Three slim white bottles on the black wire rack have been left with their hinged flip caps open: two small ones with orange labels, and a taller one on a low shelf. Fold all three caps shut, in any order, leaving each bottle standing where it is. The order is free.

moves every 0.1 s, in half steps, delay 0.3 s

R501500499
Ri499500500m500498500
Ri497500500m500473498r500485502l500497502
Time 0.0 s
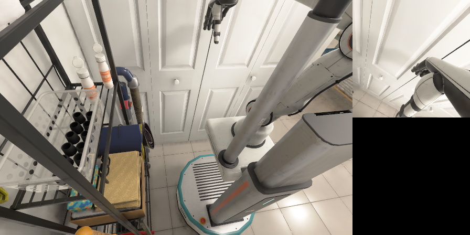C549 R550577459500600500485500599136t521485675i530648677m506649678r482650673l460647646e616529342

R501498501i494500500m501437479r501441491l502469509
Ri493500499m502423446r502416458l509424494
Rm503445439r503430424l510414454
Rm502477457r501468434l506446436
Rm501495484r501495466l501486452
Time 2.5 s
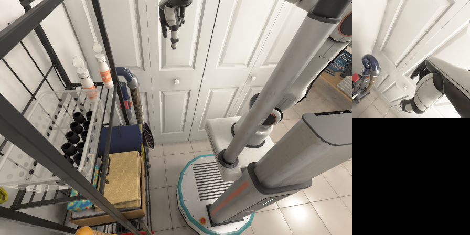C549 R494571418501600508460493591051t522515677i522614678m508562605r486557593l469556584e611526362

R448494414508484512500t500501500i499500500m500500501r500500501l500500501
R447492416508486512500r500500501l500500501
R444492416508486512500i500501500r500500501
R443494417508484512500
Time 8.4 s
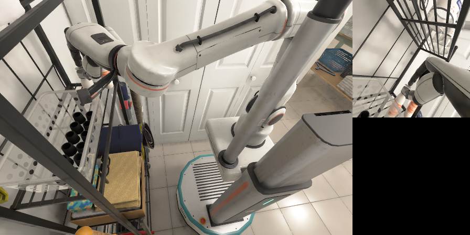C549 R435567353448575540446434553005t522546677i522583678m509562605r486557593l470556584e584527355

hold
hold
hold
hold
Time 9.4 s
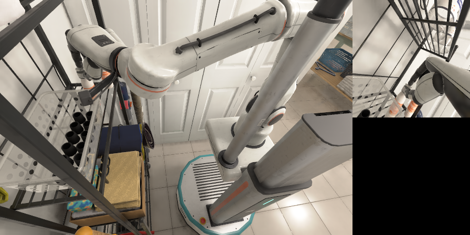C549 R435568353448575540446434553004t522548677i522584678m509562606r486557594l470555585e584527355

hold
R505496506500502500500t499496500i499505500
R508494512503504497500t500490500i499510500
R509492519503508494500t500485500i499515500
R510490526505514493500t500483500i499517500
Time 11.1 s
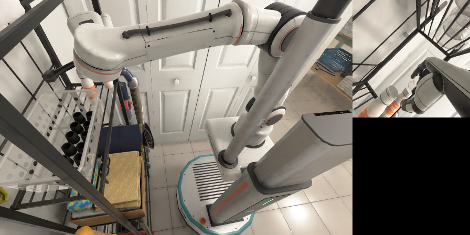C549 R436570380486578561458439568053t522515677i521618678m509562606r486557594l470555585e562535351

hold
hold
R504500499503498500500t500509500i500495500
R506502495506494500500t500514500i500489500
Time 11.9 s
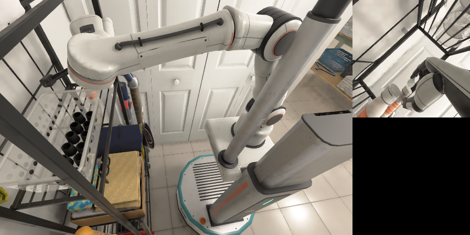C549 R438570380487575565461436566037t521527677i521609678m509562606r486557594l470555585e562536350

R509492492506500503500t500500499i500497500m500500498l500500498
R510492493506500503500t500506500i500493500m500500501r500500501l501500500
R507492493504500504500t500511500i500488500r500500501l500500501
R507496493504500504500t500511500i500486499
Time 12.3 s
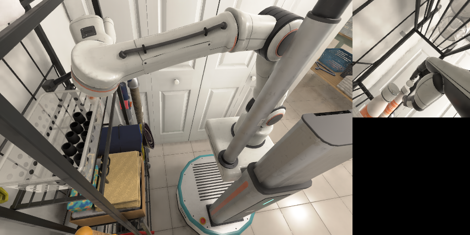C549 R439568377486572568462432563033t521529677i522604678m509562604r486557593l470556584e563535349

R507500493506502503500t500511500i501486500
R507506493504502502500t500500499i500498500m500500499r500500499l501500499
R504510496503500500500t500500499i500499500m500500498r500500498
R504512499t500502500i500497499m499500500r500501500l501500500
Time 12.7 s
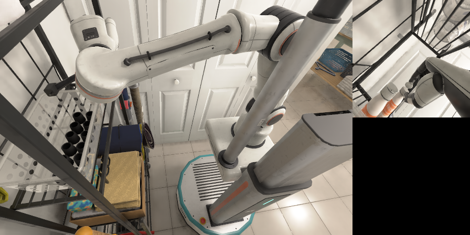C549 R440567376484569571465429561013t522541677i522589678m509562606r486557594l469555585e563535348

R504510502t500507501m500500501r500500501
R503508503t500499501i500498500m500500501r500500501
R503504503t500499500i500498500m500500499r500500499l500500499
Rt500499500i500497500m500500498r500500498
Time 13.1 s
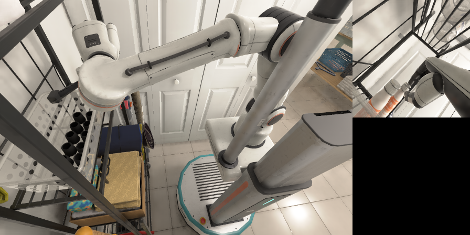C549 R440570375484568572465428560009t522544676i523585678m509562605r486557593l470555584e563535348

Rm500500498l500500498
Rt500501500m500500498
R501500501m500500499
R501496499494496497500t500494500i500506500
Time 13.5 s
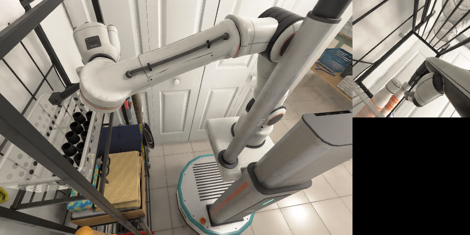C549 R440570375483568572465428560009t522543677i522584678m509562604r486557592l470556583e563535348

R503490494487490495500t500483500i499519500m500500502r500500501l500500501
R513482491479484492500t500477500i500521500r500500502l500500502
R525480483474480489500t500482500i499523500m500500502
R542486481472480488500
R555496480472480488500
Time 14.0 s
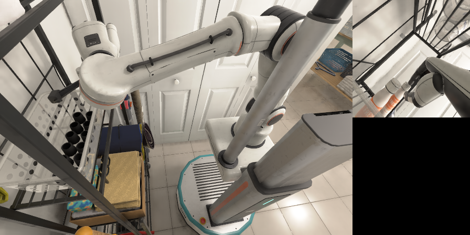C549 R440570373482572567460433562025t522533677i522596678m509562604r486557592l470555583e568533350

R562510481474480489500
R564524481476482489500
R566546480475482488500
R565562476477482486500
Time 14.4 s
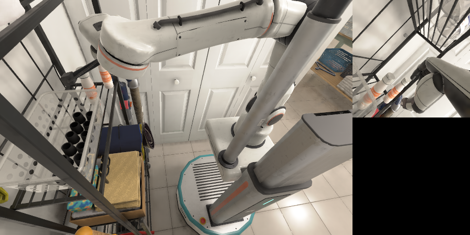C549 R449569368481585549445450567047t521519677i521613678m509562605r486557594l469555585e583527356

R562572476478484485500
R558580474479484486500
R552582474482484487500
R551582475482486487500
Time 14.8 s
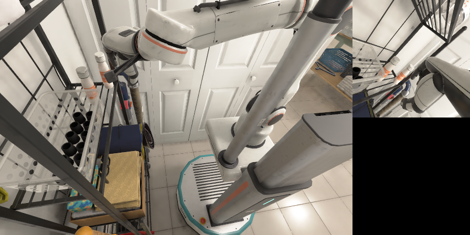C549 R463581361484594531432467565048t521519677i521614678m509562605r486557594l469555585e598525362

R548584475484486488500
R549588474484486488500
R548586475484486488500
R545586475484486488500
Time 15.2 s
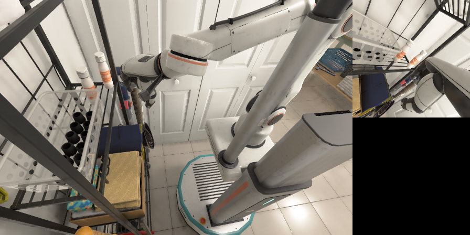C549 R475600354490598517422482560048t521519677i521614678m509562605r486557594l469555585e606525365

R545588475484486488500
R544590474485484489500
R542588475485484489500
R539590475485486489500
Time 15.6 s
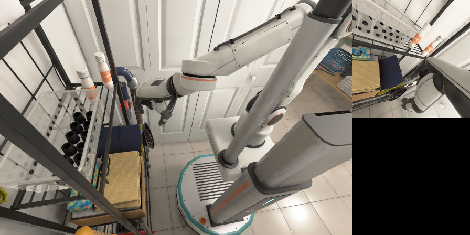C549 R485620347497600505415495552048t521519677i521614678m509562605r486557594l469555585e610526367

R535592476485486489500
R534594475485484489500
R529594476485484489500
R525596474485484489500
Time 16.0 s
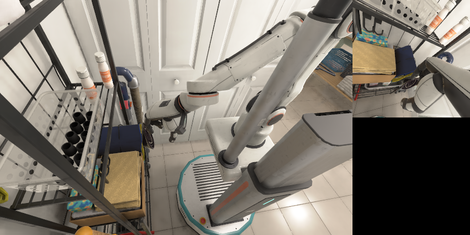C549 R494640340506600495409507541048t521519677i521614678m509562605r486557594l469555585e608525366

R521600475483484491500
R515600478485484492500
R511600479487484495500
R509600481487486498500
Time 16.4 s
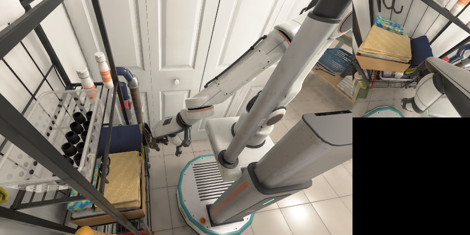C549 R500661334516598486406519528048t521519677i521614678m509562605r486557594l470555585e596525362

R508592485489486500500
R503586489490488501500
R499584493491490505500
R497592494494490508500
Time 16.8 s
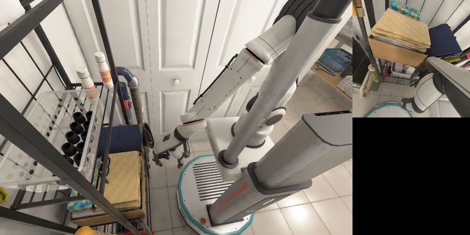C549 R503684328522595479404525515048t521519677i521614678m509562605r486557594l470555585e574530356

R494600497498490513500
R493606498501490516500
R486602502503492519500
R477600508508494523500
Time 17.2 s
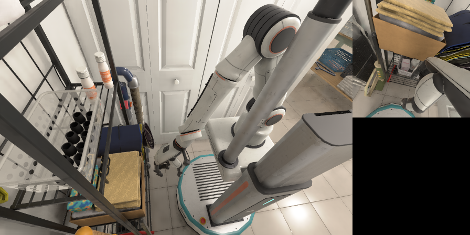C549 R503704326521595477403523505048t521519677i521614678m509562605r486557594l470555585e552541351

R465592516510498526500
R455586525513500529500
R446572530516500532500
R443556533518502535500
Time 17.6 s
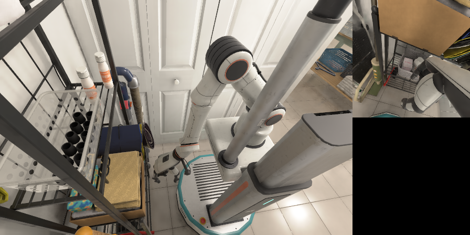C549 R498726327510598482400510500048t521519677i521614678m509562605r486557594l469555585e532561345

R450540535518504535500
R460530537518504535500
R467520535518504535500
R475512534518504535500
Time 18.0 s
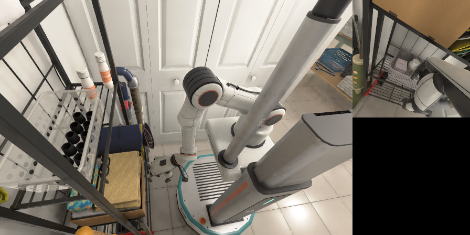C549 R485740334487599493401487500048t521519677i521614678m509562605r486557594l470555585e522580342

R480506535518504535500
R484500536518504535500
R487494536520504533500
R493490537520504533500
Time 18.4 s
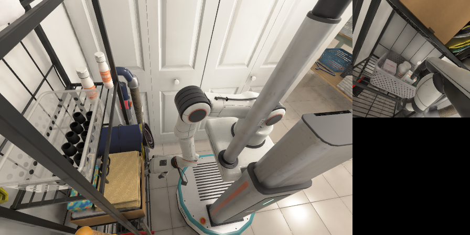C549 R477743343464593507407464499048t521519677i521614678m509562605r486557594l470555585e518595340

R493486537520502533500
R494482535521502532500
R493482531519504529500
R493488522515502522500
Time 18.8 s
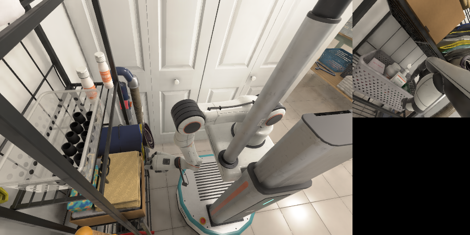C549 R474740352443580521418443495048t521519677i521614678m509562605r486557594l470555585e516608339

R495494513509502513500
R500498506504502507500
hold
hold
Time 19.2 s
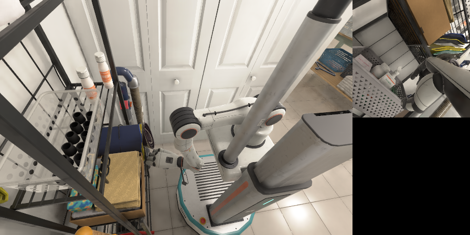C549 R472735358431566531429431488048t521519677i521614678m509562605r486557594l469555585e515615341

hold
hold
R500500500
hold
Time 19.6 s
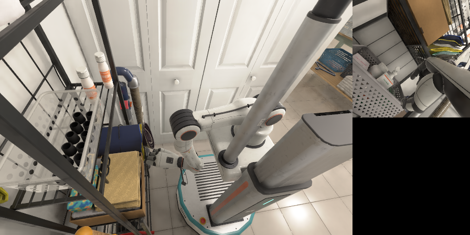C549 R471735359430564532430429487048t521519677i521614678m509562605r486557594l469555585e516616340

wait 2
R493500498507500502500
R483504494515500502500
R475506490522500504500
R468508489528502504500
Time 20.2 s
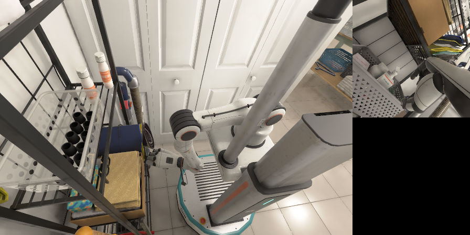C549 R471735359430563533431429486048t521519677i521614678m509562605r486557594l469555585e516617340

R464506487532502503500
R464506484532502503500
R465502486532502503500
R461502484531502501500
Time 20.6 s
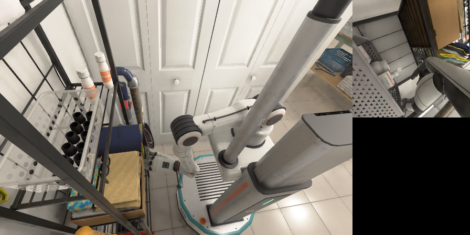C549 R463737357429553546432432472048t521519677i521614678m509562605r486557594l470555585e517621335

R453500481531502501500
R444498478528502501500
R436494475516502499500
R430494472500502494500
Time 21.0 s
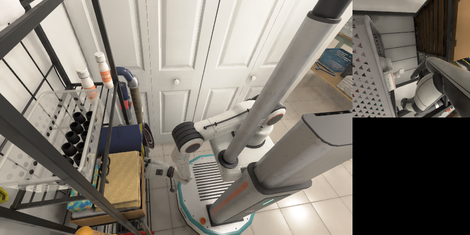C549 R454737354429538559432440457048t521519677i521614678m509562605r486557594l470555585e519626331

R435498470488502490500
R443502471479502486500
R454502480475506485500
R462498491472510485500
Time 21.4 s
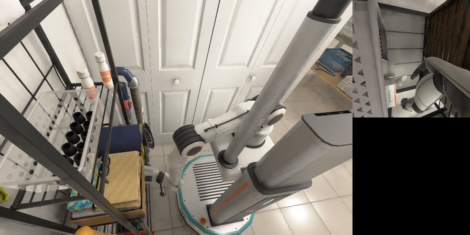C549 R439737348432537564429444457048t521519677i521614678m509562605r486557594l470555585e520625329

R472498504471512483500
R480498516472514485500
R489498518479512489500
R495496513486508494500
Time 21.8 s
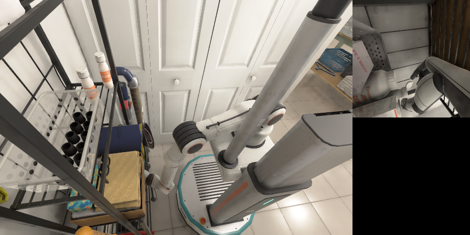C549 R431739346442556560420446473048t521519677i521614678m509562605r486557594l470555585e519617329

R500496506492504497500
hold
hold
hold
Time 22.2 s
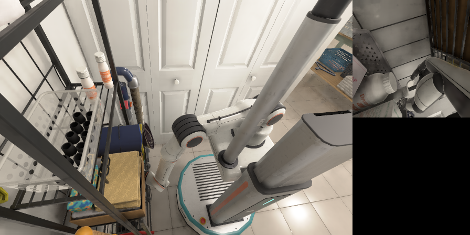C549 R429739348450565556416448485048t521519677i521614678m509562605r486557594l470555585e519612331

R504498502498498504500t500508500i500494500
R510498505498498510500t500514500i500489500
R513498505498500513500t500514500i500488500
R511496503498500513500t500511500i500501500
R511496503497500511500t500500499i500497499m500500499r500500499l501500499
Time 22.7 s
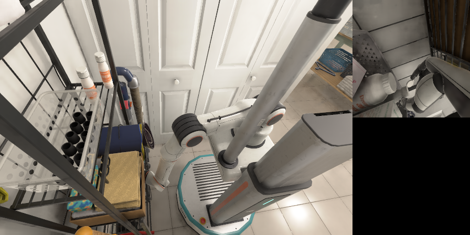C549 R430739348448565555417447485042t522523677i521610678m509562605r486557594l470555585e518613331

R513496505497500511500t500499499i500496499
R514496503500500511500m500500498r500501498l500500498
R514498503500500511500i500497500l500500499
R511500503500500511500t500503500i500498500m500500502r500500501l500500501
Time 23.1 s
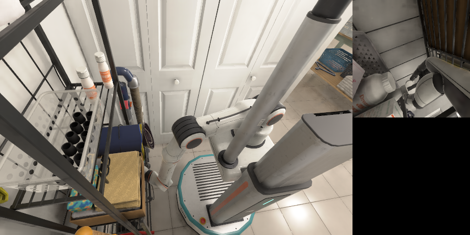C549 R432738349442561554422439486028t522534676i521604678m509562605r486557593l470555584e519616331

R511500503498500513500t500509501i500492501
R511502503498500513500t500510500i500489500
R511506503498502510500t500510500i500488500
R508508503500502506500t500500499i500497500m499500500
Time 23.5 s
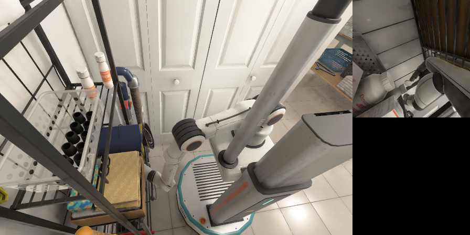C549 R434738349437557553427433486025t522534676i522600678m509562604r486557593l470555584e519620330

R506510503500500503500t500499500i500499500m500500498r499500499l500500499
R503510503t500499500i500499499
R501508501t500502500m500500498r500500498
Rl501500499
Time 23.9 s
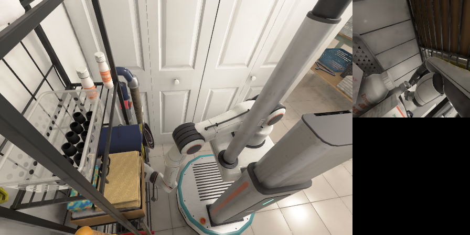C549 R436739350434554553431428487012t522543676i522589678m509562606r486557594l470555584e520625330

Rt500501500m500500499
hold
hold
hold
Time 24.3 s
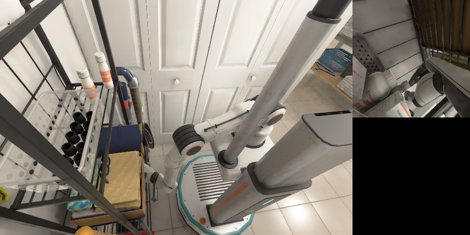C549 R436741350434553553432428487010t522543676i522588677m509562603r486557592l470555583e520626330

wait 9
Rm499500499
hold
hold
hold
Ri501501500
hold
Rm499499500
hold
hold
hold
hold
hold
R504492502497500506500m499500499
R507484502492500512500t500498500i501503500m499500500
R513480505489500521500t500495501i501506501m498500502r500500501l500500501
R524480508486502526500t500493501i500508501r500500502l500500502
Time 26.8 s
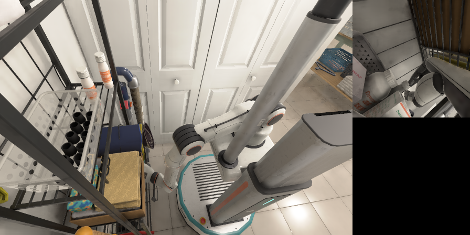C549 R436740350434553552432428487011t522543676i523588677m508562603r486557592l470555583e520626330

R543480515486502526500t500495500i501506501m499500502
R563480521489500521500
R577488527497500508500i501502500
R584496532504502496500
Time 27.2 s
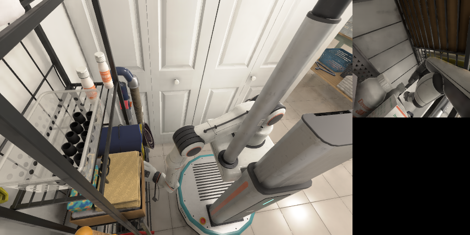C549 R440736350426547548444417495019t522538677i525594678m506562605r486557593l470555584e520630330

R589502535510502488500
R592508535512502484500
R589512532513502482500
R588510531513502482500
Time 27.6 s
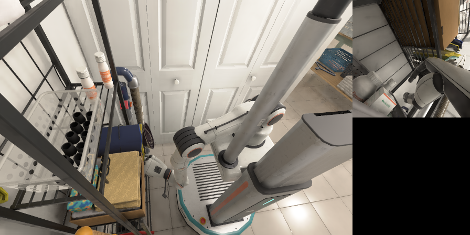C549 R457734356425546547446416496021t521537676i526596678m506562606r486557594l470555585e520627329

R568508524511502485500
R549506518508502488500
R525504510
hold
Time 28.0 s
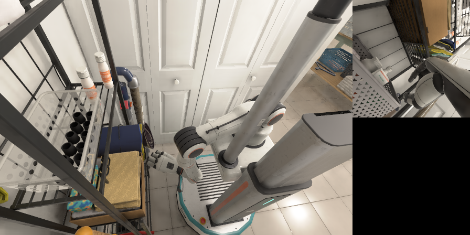C549 R476736362431552551435425489021t521537676i526597678m506562606r486557594l470555585e521626327

hold
R501498501
hold
hold
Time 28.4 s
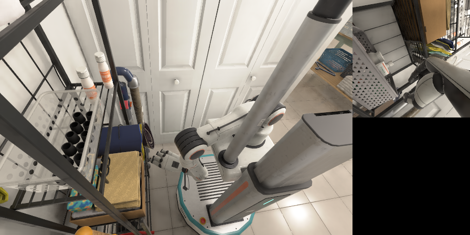C549 R481737364434553553432428487022t521537676i526597678m506562606r486557594l470555585e522626326

hold
hold
hold
hold
